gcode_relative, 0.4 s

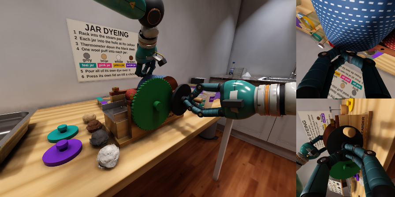R 516 -132 981, 77 60 -24, -19 -15 -97, 0, tips 0 -2 144, 12 6 146, -12 6 146. L 680 15 1042, 66 9 -75, -57 70 -42, 0, tips 0 -4 137, 12 -3 147, -12 9 143. Base. Head 0 17. Camera 201 0 1083, 96 0 -30, 0 -100 0

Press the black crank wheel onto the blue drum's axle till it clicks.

T1 G91 G1 X-0.4 Y-1.2 Z-1.7 A1.8 B-2.3 C0.0 S26.4
T1 M100 (thumb) 0.0 -24.9 2.0
T1 M100 (index) 0.0 20.9 1.8
T1 M100 (middle) 0.0 21.0 1.3
